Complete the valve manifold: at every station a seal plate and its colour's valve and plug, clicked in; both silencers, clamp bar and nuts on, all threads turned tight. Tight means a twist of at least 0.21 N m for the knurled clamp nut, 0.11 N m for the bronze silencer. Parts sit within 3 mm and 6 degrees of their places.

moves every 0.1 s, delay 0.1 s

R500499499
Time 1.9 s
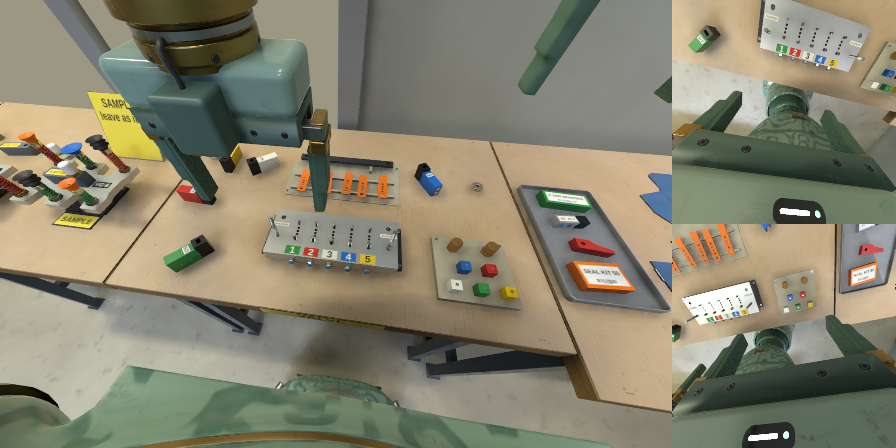C554 R559525305500600499599500486110e612493260 L481545292500600499599500486110e409489293

B502503500
B507510499
B512518499
B515523499
R498500501 L498500500 B515523499
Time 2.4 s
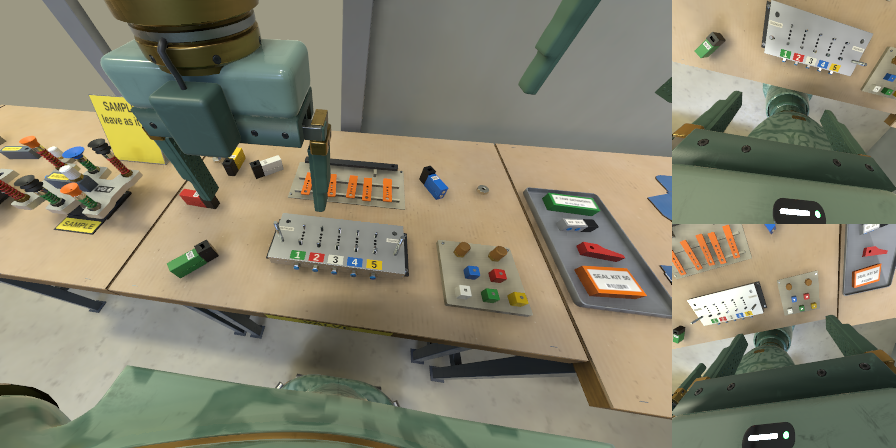C554 R559525305500600499599500486110e612493260 L481545292500600499599500486110e409489293

B512518499
B506509499
hold
hold
hold
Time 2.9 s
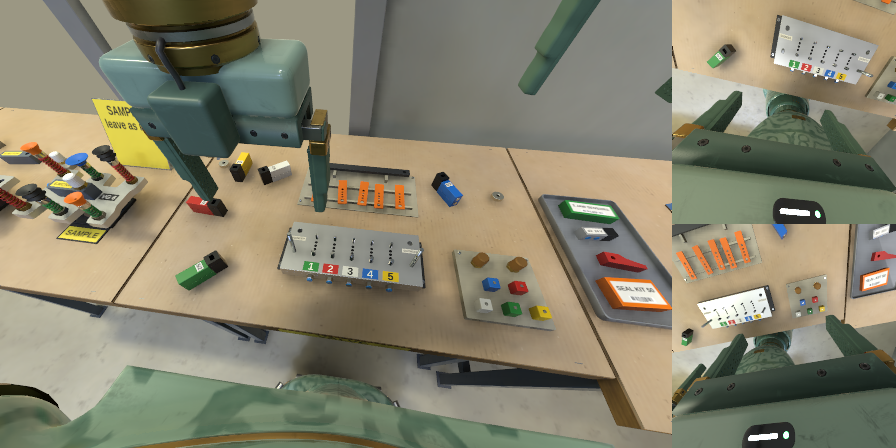C554 R559525305500600499599500486110e611493260 L481545292500600499599500486110e408489294

hold
R499499500
R500494498e499494497 L500494498e500491495
R500486497501500500500e498484494 L500486497e500479488
R500477497e496476492 L500478497501500500500e500471485
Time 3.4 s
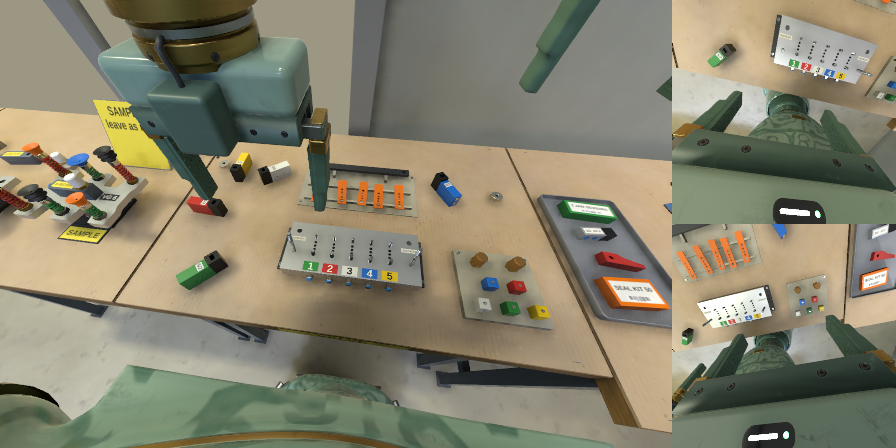C554 R559525306500600500599500487110e611492259 L481544292500600499599500486110e409487292

R500473497e495473492 L500474498e500470485
R500475500e494474494 L500474500e501472487
R500479502e495476495 L500478501e501475490
R500485502e497479497 L500485501e501478493
R500493501499500500500e499488499 L500493501499500500500e501486497
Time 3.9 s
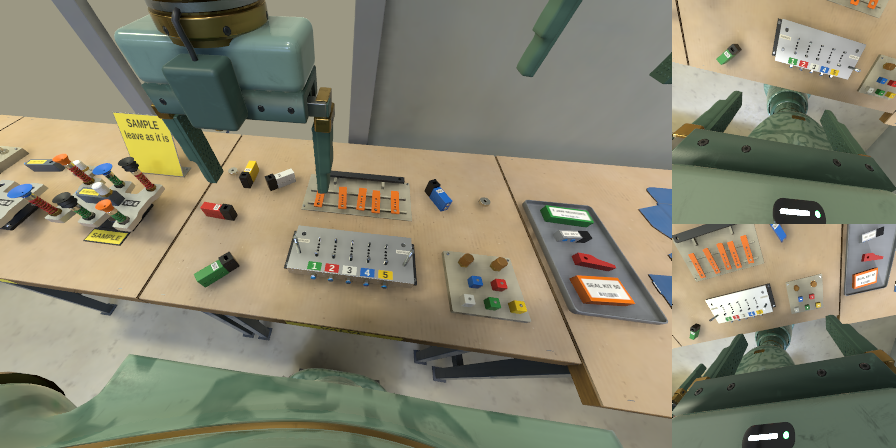C554 R560524311500600500599500486110e609491262 L482544298500600500599500486110e410484291

R500499500
R500501501
hold
hold
hold
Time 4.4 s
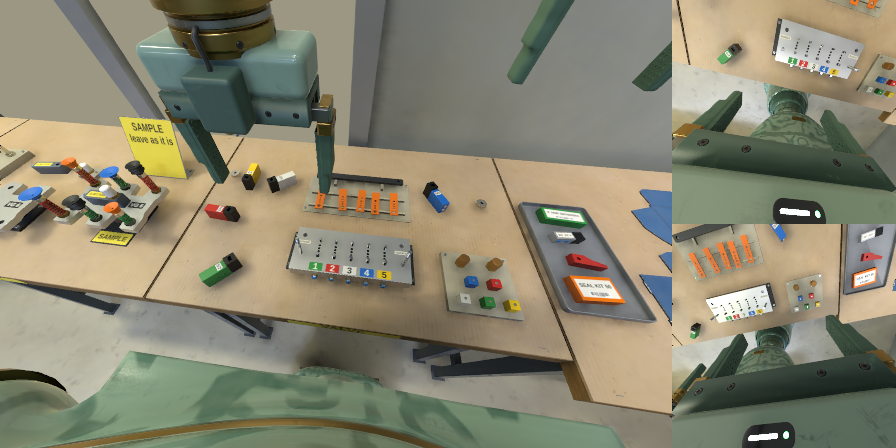C554 R560526312500600499599500486110e609491263 L482545299500600499599500486110e410485292

hold
R498501500500501501500 L500500500
R494502500499501503500
R491504499498502505500e500502502
R488505499498503506500e500502501
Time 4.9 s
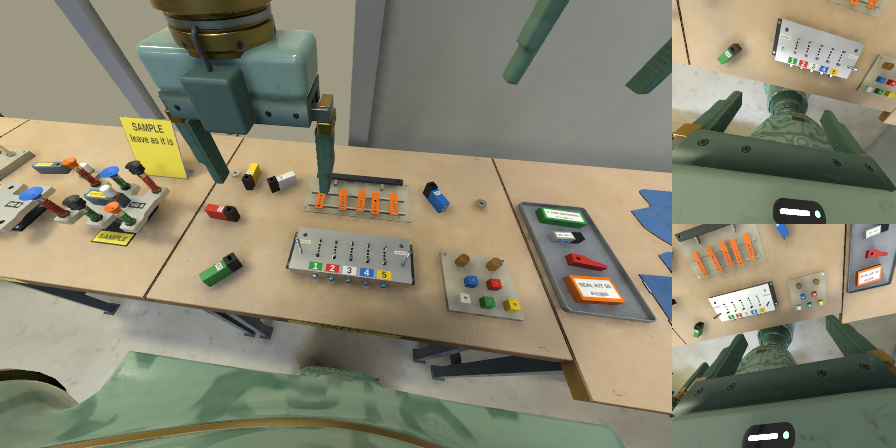C554 R558527312496600497599503485110e609492263 L482546299500600499599500486110e410485292

R485505498497504508500e501504503
R481506498496504510500e501506505
R478506498494506512500e501507506
R474506497493508514500e501508507
R471504497492509515500e502509506
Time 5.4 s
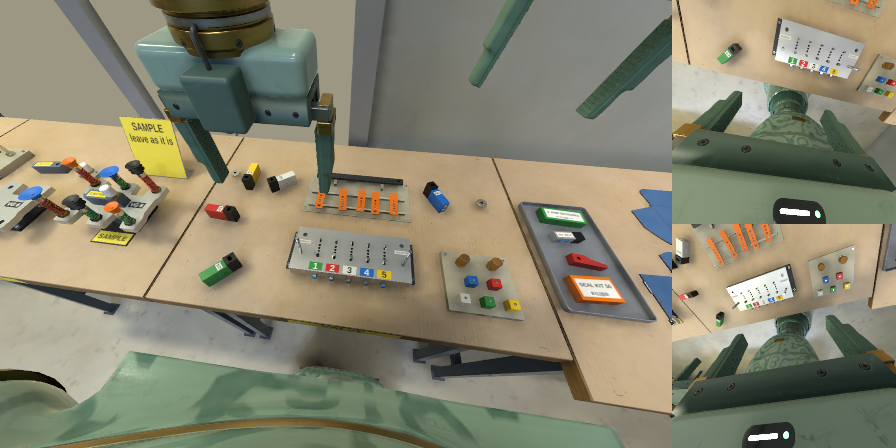C554 R547530311477597490594520473110e610495266 L482545299500600499599500486110e410485292

R468503496489511517500e502510507
R465500496486514519500e502512508
R462496496484516521500e502512508
R461492497481517522500e502513508
R460486499477520522500e502515509
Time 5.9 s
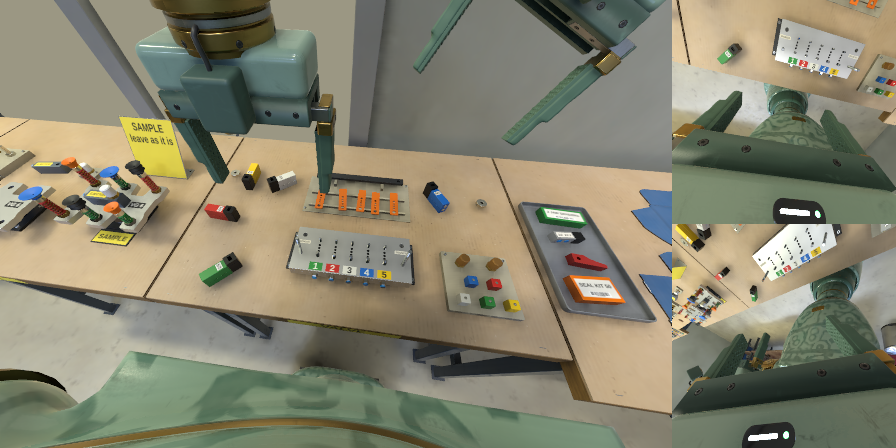C554 R528530310441578478573538443110e610501270 L482545299500600499599500486110e410485292

R461481502473522523500e503518509
R464476506468523524500e503519509
R468472512463524524500e503519508
R472469520459525523500e503519507
R478469528454525523500e502520508
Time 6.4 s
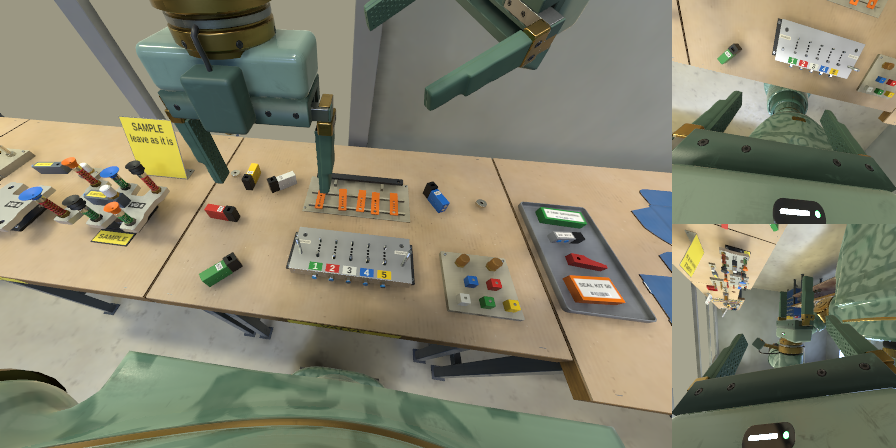C554 R510517315408531478526510404110e611509275 L482545299500600499599500486110e410485292

R485472536449525523500
R494477545445524523500
R501485551442522523500
R508493553440520523500
R513498548442517523500
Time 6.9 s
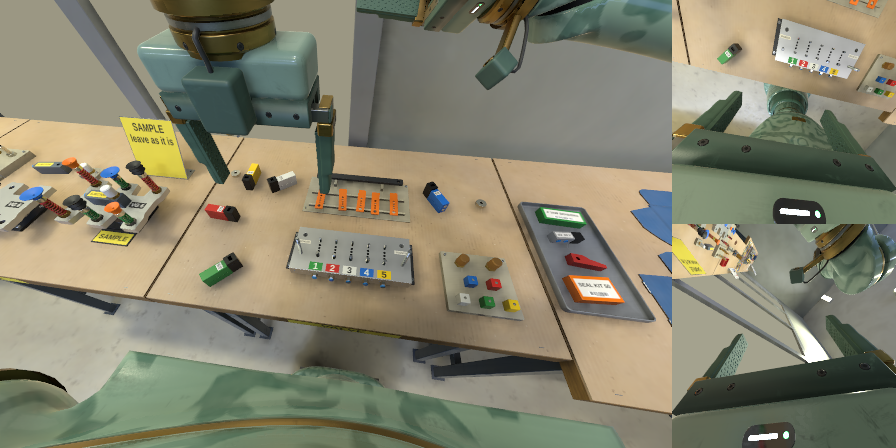C554 R508507339402484514503423436110e612521279 L482546299500600499599500486110e410485292

R517496534449513521500e507509496
R518489519456509519500e510498490
R517484509461507517500e511493487
R514490510463509514500e509497490
R511508522463512508500
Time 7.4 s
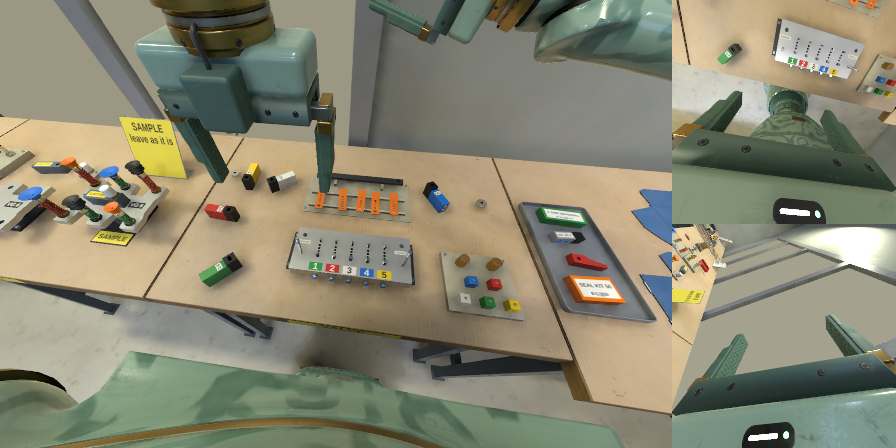C554 R516503351415479549528405509110e616521275 L482545299500600499599500486110e410485292

R509527534463514503500
R509540540462516502500
R511552539458517503500
R513561535454519505500
R514568527451521506500e482503516
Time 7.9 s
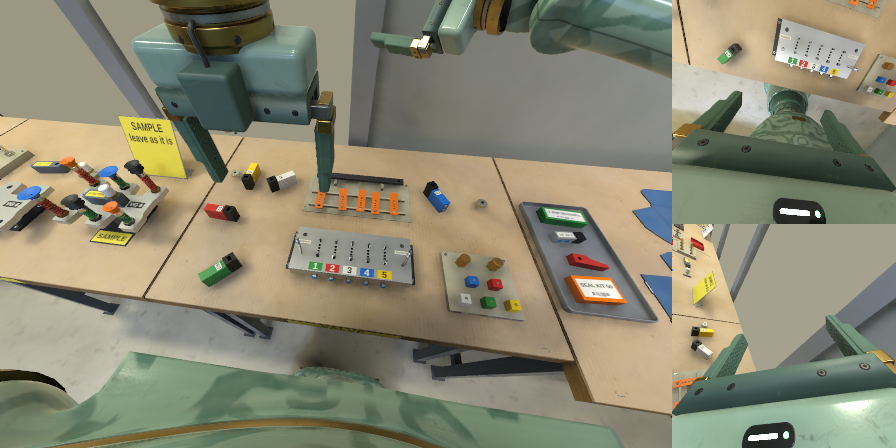C554 R522525369433521572546436562110e611524280 L482545299500600499599500486110e410484291

R514570518451524506500e481504516
R515567508453525505500e480500515
R515562499457526503500e480500514
R515554492461526501500e481499512
R515548486464526500500e481500512
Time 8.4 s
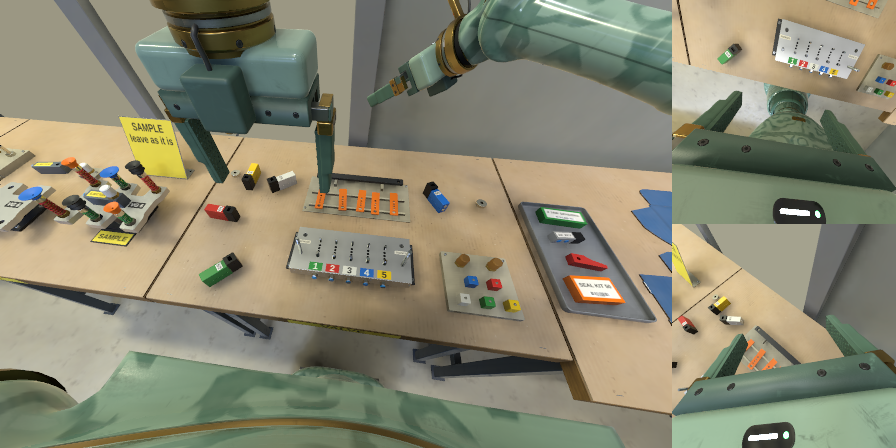C554 R530560373460572556580497560110e601526288 L482545299500600499599500486110e410485292

R514539483468525498500e483501510
R513533482472523497500e484502509
R513528481476522495500e485501508
R512522481479520494500e486501507
R510517482481518494500e485500507
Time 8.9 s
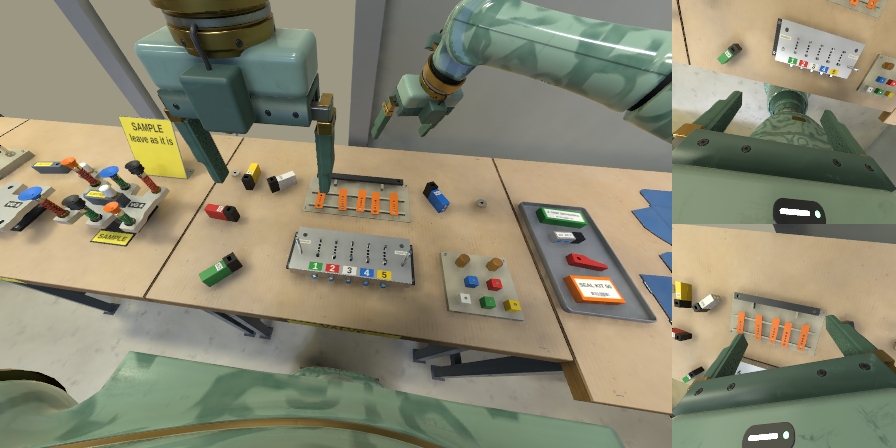C554 R536577363482595526597513519110e593527293 L482545299500600499599500486110e410485291

R509513484484516494500e486499506
R508510486487514494500e488500505
R506508487489511495500e491503504
R506506489491509495500e493503503
R505504491493508496500
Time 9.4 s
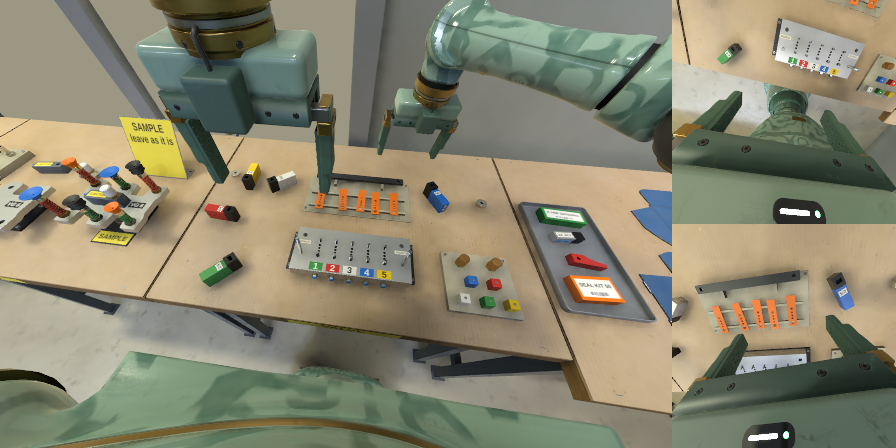C554 R540582356496600505600504492110e588527295 L482545299500600499599500486110e410485291

R503502493495506497500
R502501495497504497500
R501500497498502498500
hold
hold
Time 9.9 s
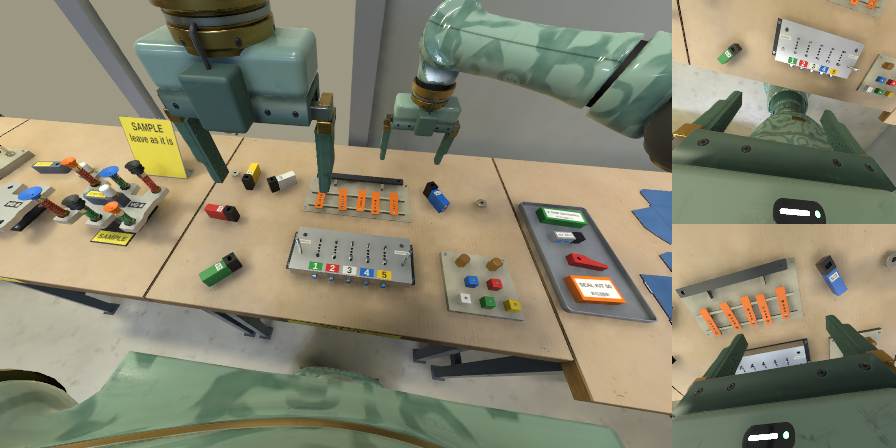C554 R541583354500600500599500486110e586526296 L482545299500600499599500486110e410485291

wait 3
R500499499
hold
hold
R500501500500500500460
R500510500500500500460
R500521499500500500460
R500532499500500500460
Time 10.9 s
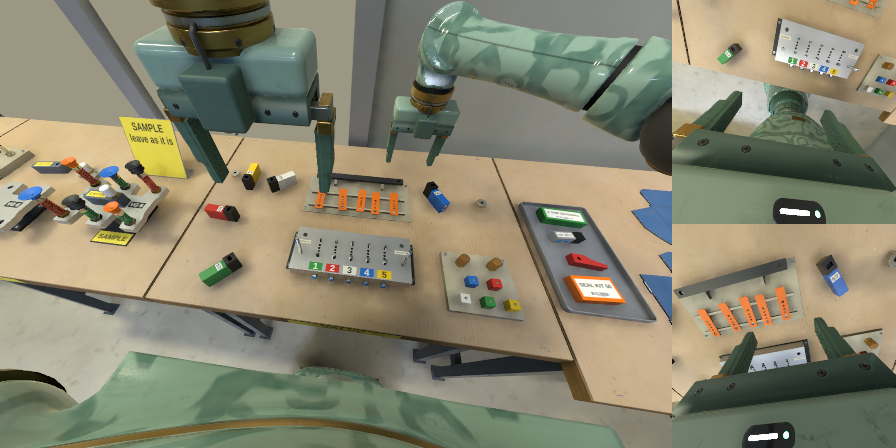C554 R542589354500600500599500486070e586529296 L482545299500600499599500486110e410485291

R500538500501500500463
R500542500
R500540499
R500532499
R500521499
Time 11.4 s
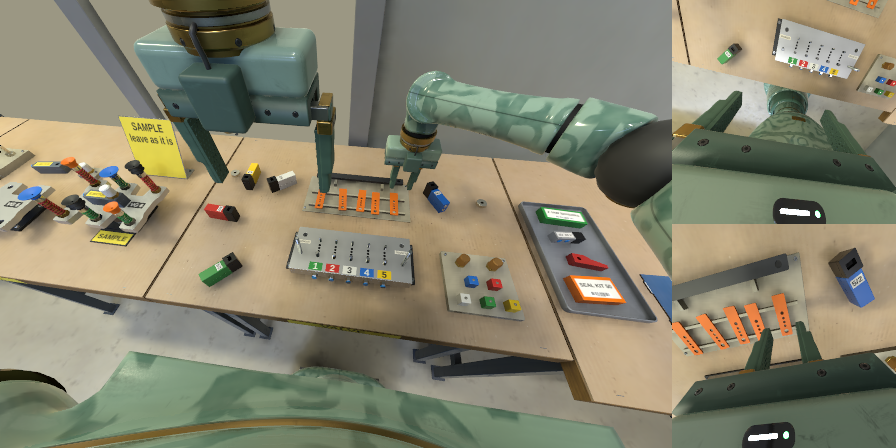C554 R541608353500600500599500486033e586541297 L482545299500600499599500486110e410485291

R500512500
R499505500
R500501500
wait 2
R500499499
R500500499
R499507498
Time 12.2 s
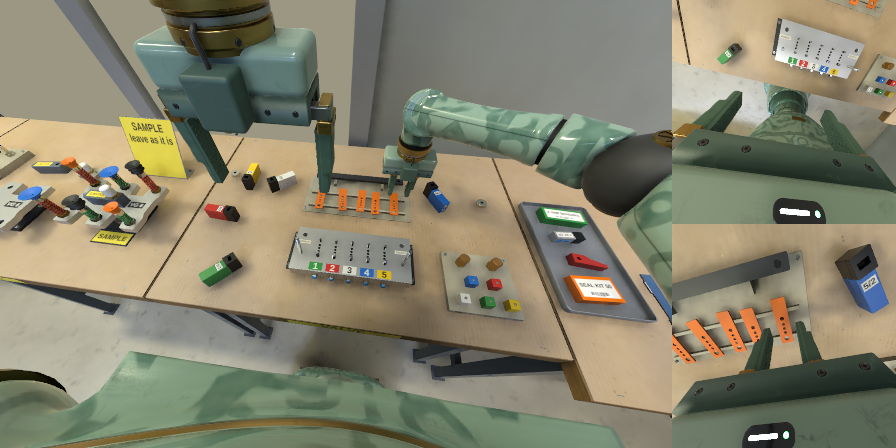C554 R541611353500600500599500486033e585543297 L482545299500600499599500486110e410485291

R498514497
R498518498
R499519499
R500514499500499500500
R500509499
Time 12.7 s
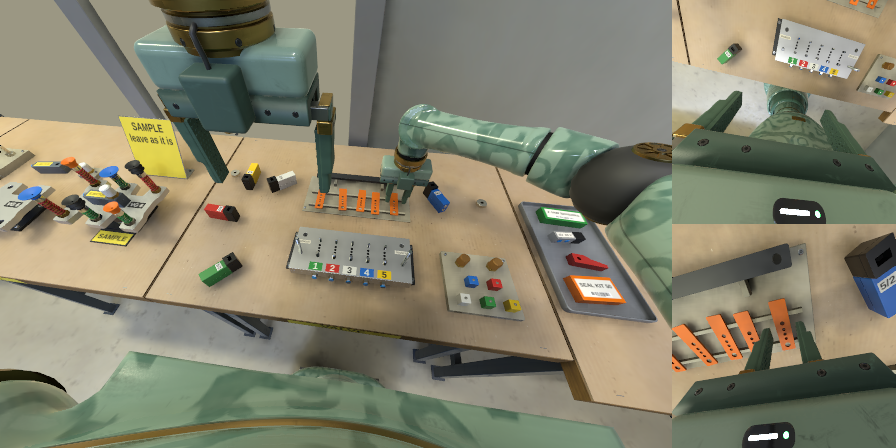C554 R541620353500600500599500486033e584548296 L482545299500600499599500486110e410485291

R500503500500500500500
hold
hold
R500499499500500500467
hold
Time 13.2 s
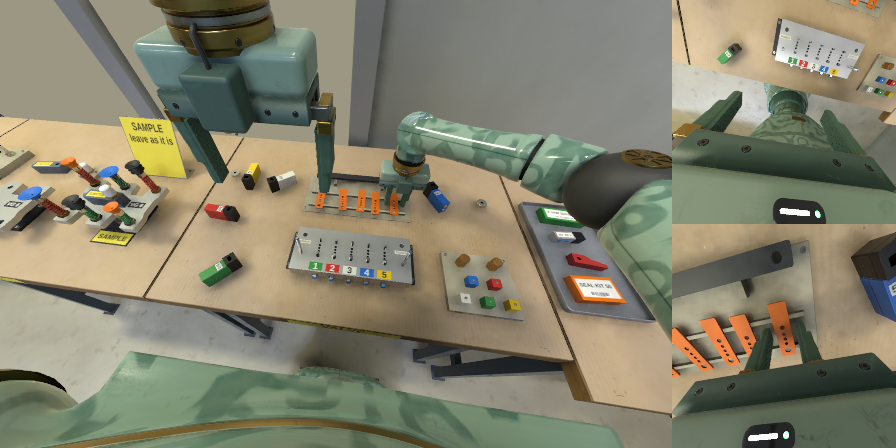C554 R541621353500600500599500486028e584549296 L482545299500600499599500486110e410485291

hold
R500500500
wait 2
R498491494 L503507507
R496483488 L506515515
R495480481 L510523524500499500500
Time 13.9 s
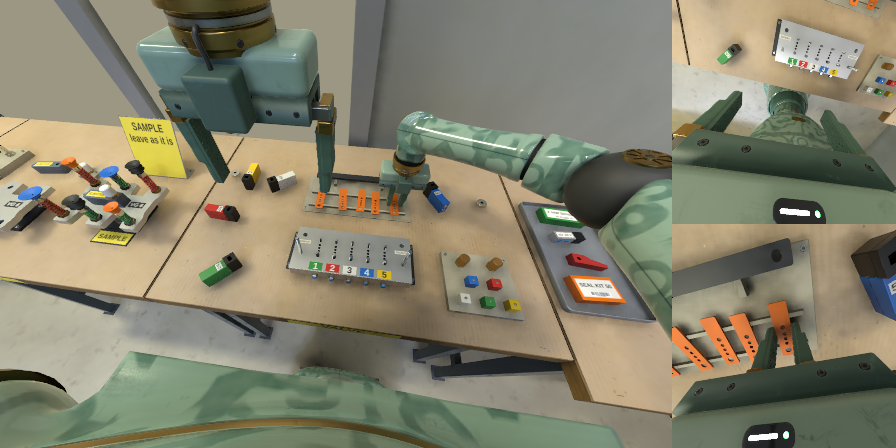C554 R540619351500600500599500486021e586546296 L483547301500600499599500486110e412486294

R493482475 L512528530501498500460
R492483472 L513531533501498500460
R491484471 L514533534501499499460
R491486470 L514533534501499499460
R490487470 L514533534501499500465
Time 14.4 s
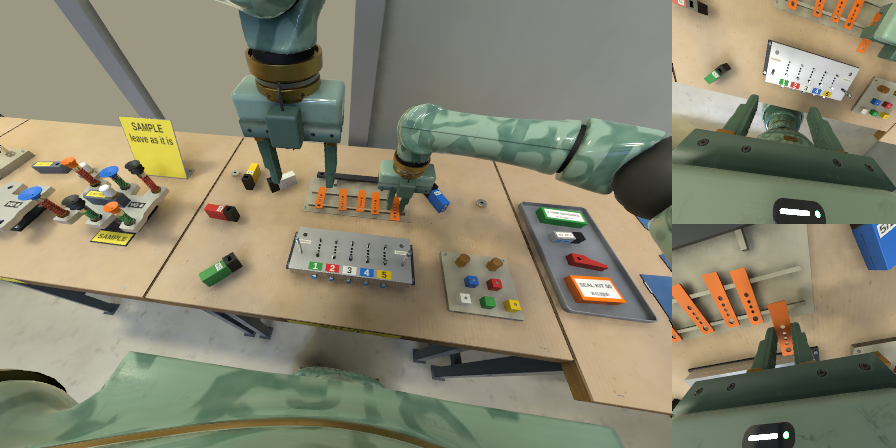C554 R536610338500600501599500486021e593539293 L489563317500600499599500489054e421497305

R491488469 L513532534501498500500
R491489469 L513533534
R490491468 L514533534501499499500
R489494468 L514533533501499499500
R490500469 L513533533501498499500
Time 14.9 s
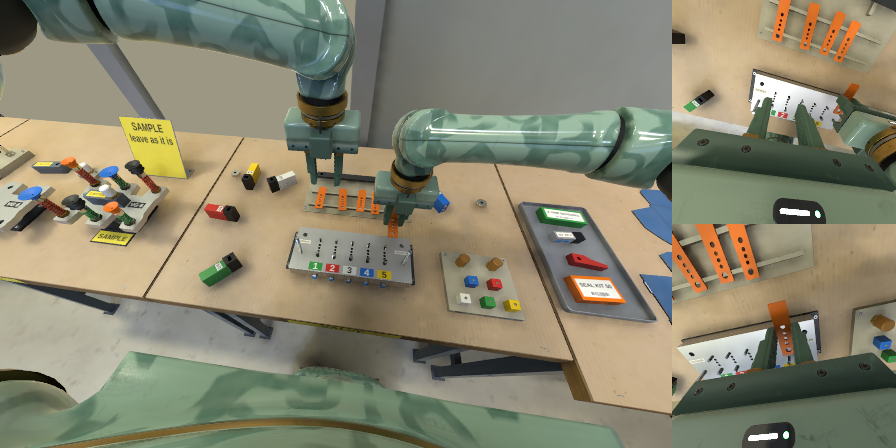C554 R531604322500600501599500486021e596534292 L497581335500600499600500491034e431511314

R492507472 L513534533
R495513482 L513534533501499500500
R497516492 L513534532501499500500
R499512497 L512534530501498499500
R500505499 L511532526
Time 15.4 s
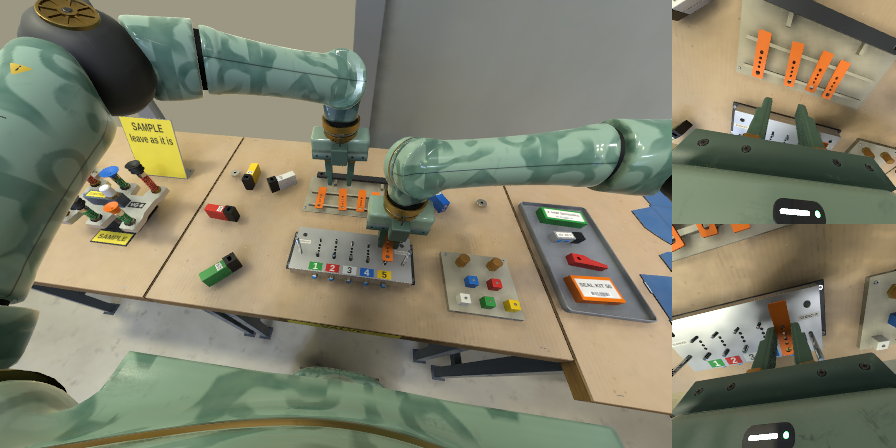C554 R528610312500600500599500486021e596537292 L503600352499600499600501494034e445528318

L507526517
R500500500 L504519508
L501511503
L500505501
L500501500
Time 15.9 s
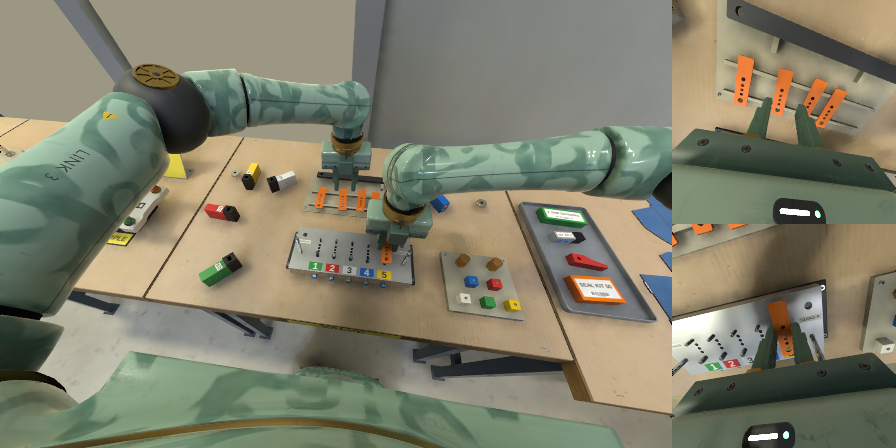C554 R528610312500600500599500486021e596537292 L506611359500600500600500495034e450536318

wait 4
L500499499
hold
L500498499
hold
L500499499
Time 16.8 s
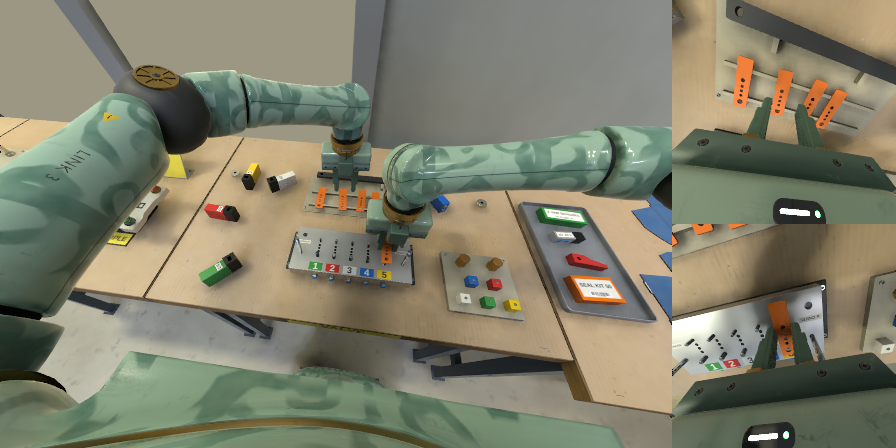C554 R528610312500600500599500486021e596537292 L506611358500600500600500495034e450535318

hold
L500501499
R500501499 L498507499
R499504499 L496514499500499501500
R499508499 L497519500
R500510499 L499520500
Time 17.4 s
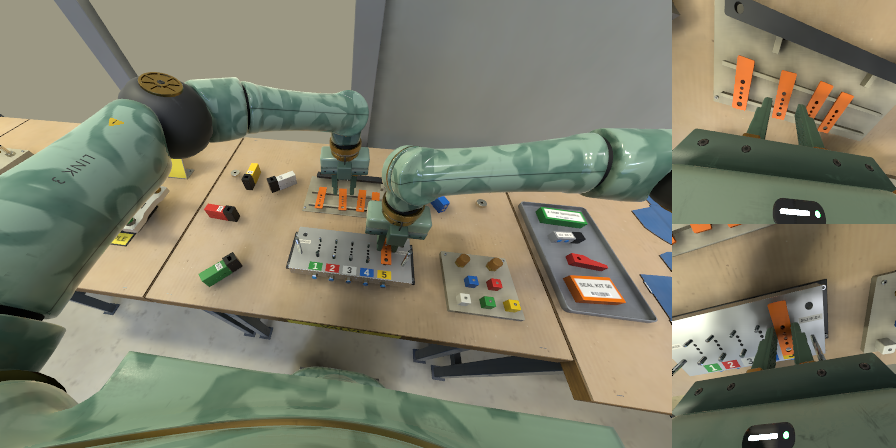C554 R528612312500600500599500486021e595538292 L505616358499600500600501495034e450539318

R500510499 L500516500
R500507500 L500509500
R500503500 L500504499
hold
hold
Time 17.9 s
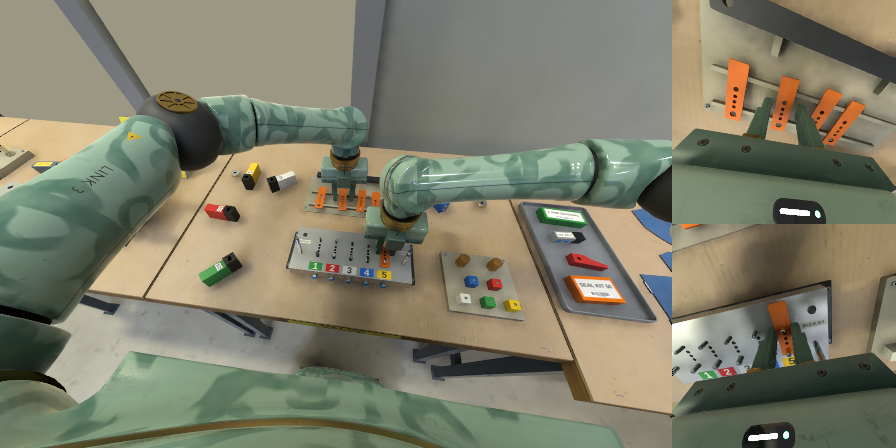C554 R528615312500600500599500486021e595540292 L505621358499600500600501495034e451542317

L500499500501500500467
hold
hold
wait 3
R500500499500500500510
R500500499500500500507
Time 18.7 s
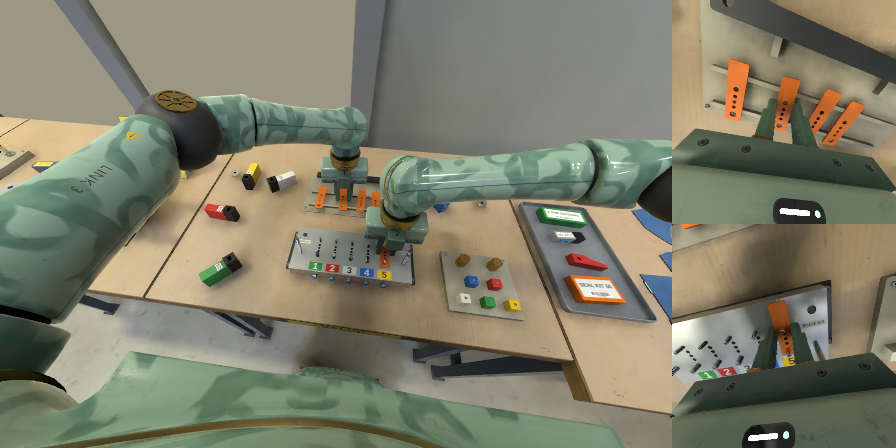C554 R528615312500600500599500486029e595540292 L505621358499600501600501495021e451542317

hold
hold
R500493500 L500495496
R500483500 L502487491500501500500
R508476499 L504481484
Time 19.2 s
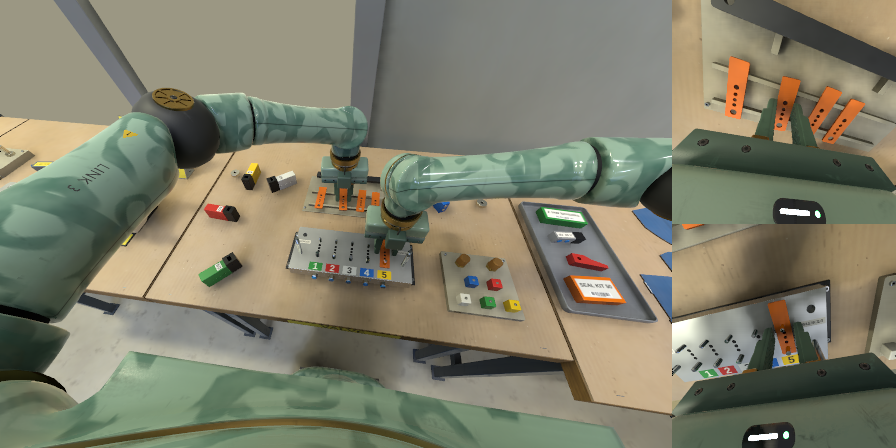C554 R528612312500600500599500486028e596538292 L505619357499600501600501495021e449540317

R522473498 L507480477500502500500e495479501
R535474498 L510482471e496478500
R541478498 L510483469499502500500e496480499
R543482498 L509485468499502500500
R543484499 L510486468499502500500
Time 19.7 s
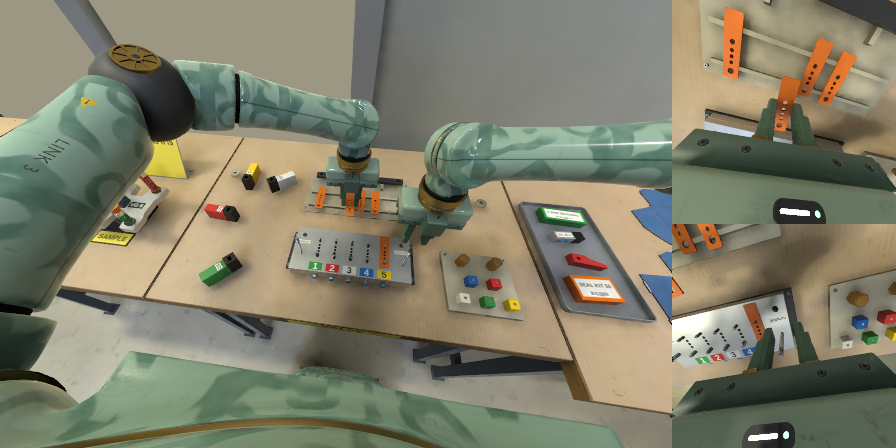C554 R546600312500600500599500486028e611531282 L510610343500600501600500492021e447529318

R544485498 L511488467500502500500
R545485498 L511489467500502500500
R545486498 L510490466500502500500
R545487499 L510492466499502500500
R544490499 L510498467499502500500
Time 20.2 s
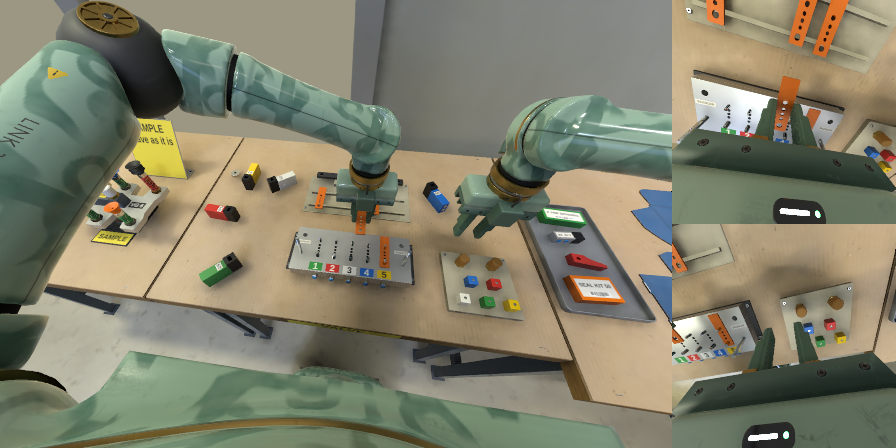C554 R569593311500600500599500486028e625529264 L515604325500600501599500488021e449522317

R543493498 L511505468500502500500
R535499498499500500500 L508511475500502500500
R521506499 L504515487
R509509500 L500514496
R502506500 L499508500
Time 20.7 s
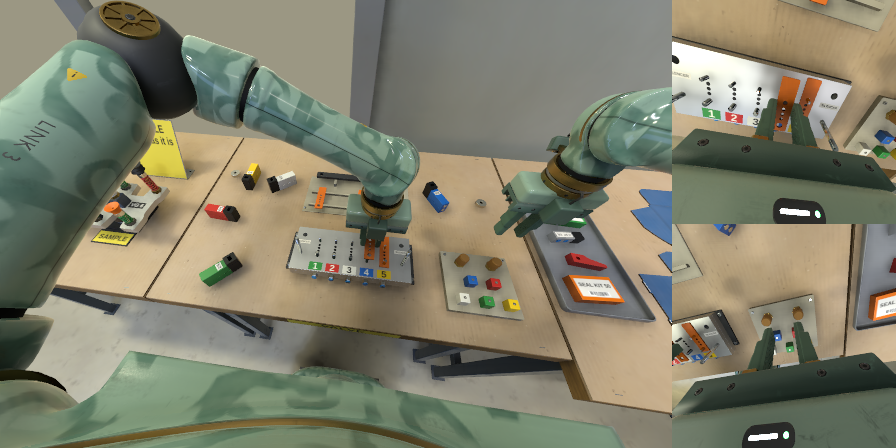C554 R584593310499600499599501486028e630531254 L519610315500600501599500486021e454524316

R500502500 L500503500
R500501499
hold
hold
hold
L500501499
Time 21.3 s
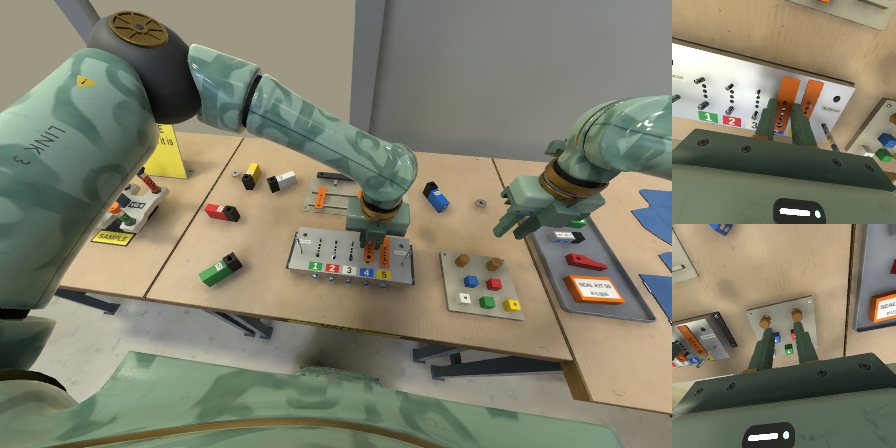C554 R585594310499600499599500486028e631531254 L519611315500600501599500485021e454524316

L500504499
L500508499
L500510499
L500512499
L500508500500500500500
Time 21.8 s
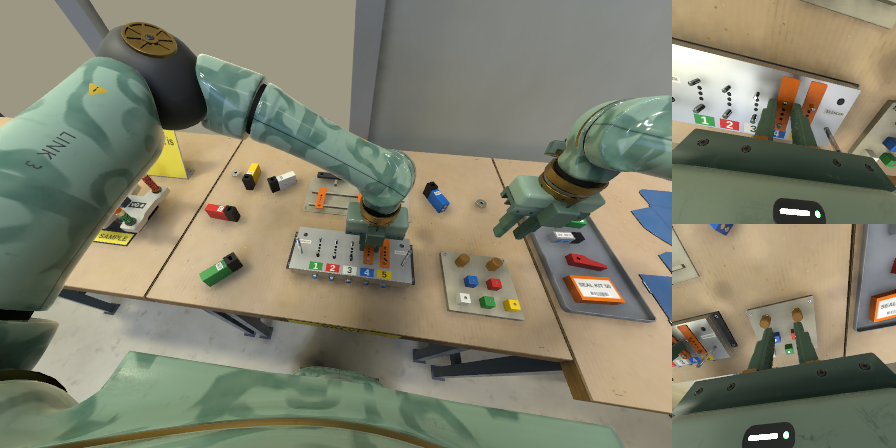C554 R585594310499600499599500486028e631531254 L519615315500600501599501485021e455527316

hold
hold
hold
L500500500500500500510
L500500499500500500507
hold
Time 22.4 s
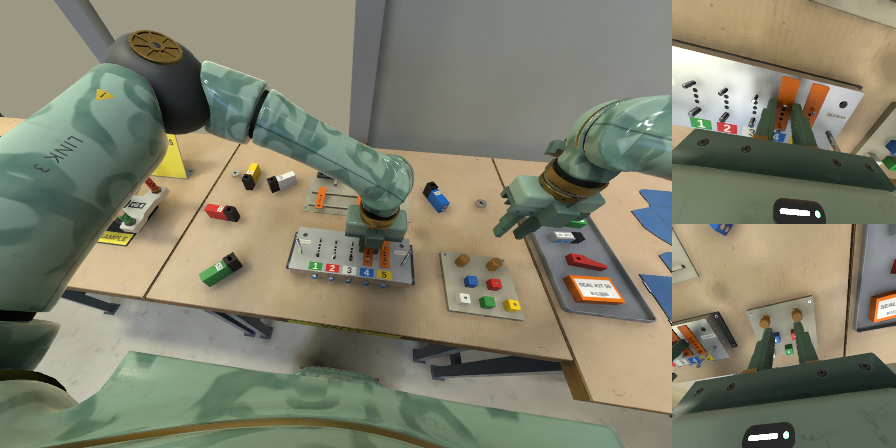C554 R585594310499600499599500486028e631531254 L519616315499600501599501486031e455528316

hold
L500497500
L500489500
L500480503
L504479516
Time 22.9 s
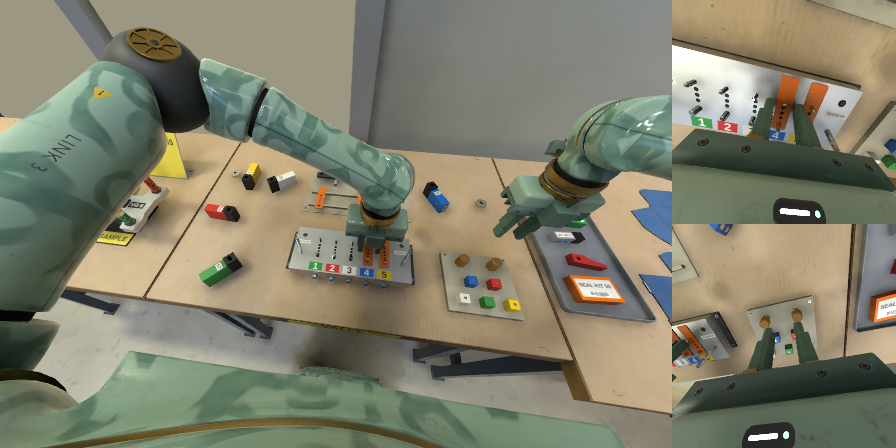C554 R585594310499600499599500486028e630531254 L519613315499600501599501486028e454525316

L508484532
L510491541
L510494543
L510496543
L510499543500500500500
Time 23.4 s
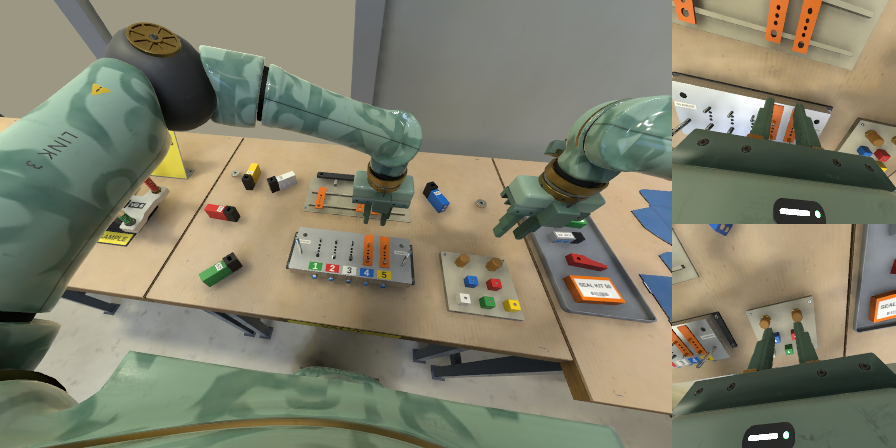C554 R585594310500600499599500486028e630531254 L523607333499600500599501486028e458529316

L510502544
L509504540
L507508527
L503511514
L501509505
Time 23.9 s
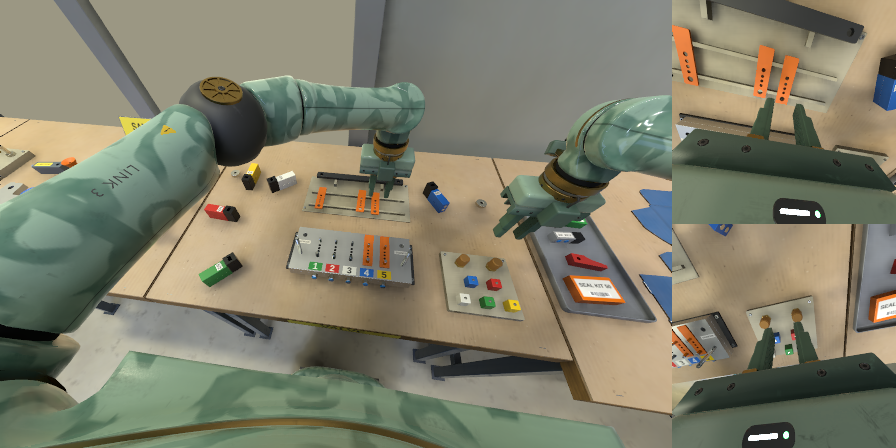C554 R585594310500600499599500486028e630531254 L528609352499600499599501486028e470539312

L500505501
hold
hold
L500500500
hold
hold
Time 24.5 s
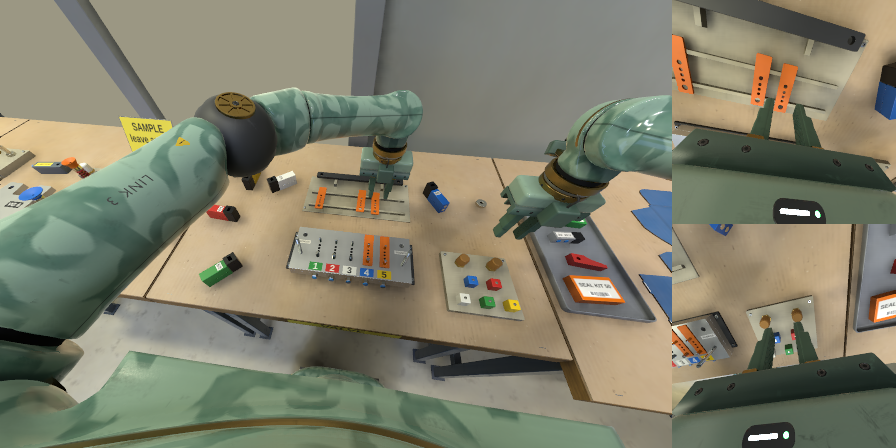C554 R585594310499600499599500486028e631531254 L528611353499600500599501486028e471540312

L499507500
L499514501
L499520500
L500520500
L500515500
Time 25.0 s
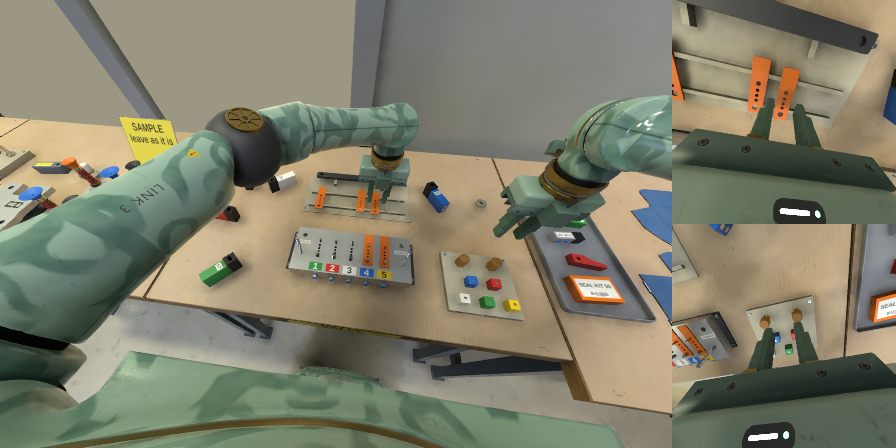C554 R585594310499600499599500486028e630531254 L527619353499600500599501486028e472545310

L500509500
hold
hold
hold
L499500500500500500472
hold
